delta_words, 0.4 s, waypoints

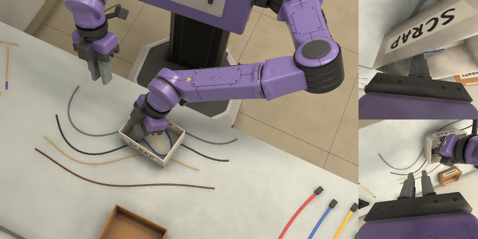R -139 993 497, 7 92 -39, 85 -26 -46, 20. L -58 1147 401, -37 90 -24, 33 -12 -94, 0. Camera 1979, 4 93 36, 100 -5 0

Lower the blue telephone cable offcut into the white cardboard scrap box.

R right 0 L right 0 open 20
